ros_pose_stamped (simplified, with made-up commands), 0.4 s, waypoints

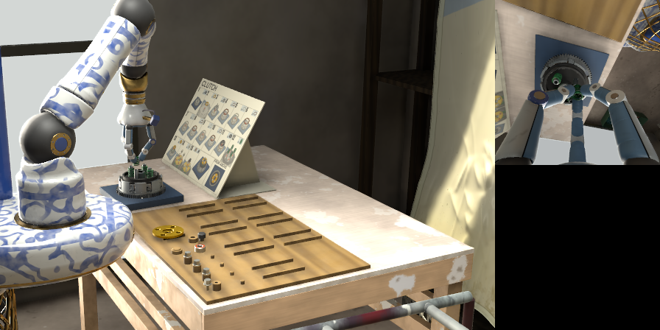R 265 436 132, -1 -1 -100, -100 -4 1, 13, tips 0 -13 146, 12 7 146, -13 8 147. Base. Camera 144 -1590 708, 20 94 -29, 98 -21 1
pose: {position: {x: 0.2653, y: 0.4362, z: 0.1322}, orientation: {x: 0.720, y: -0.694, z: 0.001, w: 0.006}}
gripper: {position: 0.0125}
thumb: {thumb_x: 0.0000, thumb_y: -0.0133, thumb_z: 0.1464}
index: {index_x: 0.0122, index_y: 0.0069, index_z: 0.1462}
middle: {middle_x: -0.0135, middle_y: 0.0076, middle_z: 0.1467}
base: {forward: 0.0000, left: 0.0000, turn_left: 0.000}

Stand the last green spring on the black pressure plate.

pose: {position: {x: 0.2639, y: 0.4415, z: 0.1213}, orientation: {x: 0.719, y: -0.695, z: -0.001, w: 0.003}}
gripper: {position: 0.0000}
thumb: {thumb_x: 0.0000, thumb_y: -0.0080, thumb_z: 0.1443}
index: {index_x: 0.0054, index_y: 0.0033, index_z: 0.1430}
middle: {middle_x: -0.0049, middle_y: 0.0030, middle_z: 0.1424}
base: {forward: -0.0001, left: 0.0000, turn_left: 0.000}
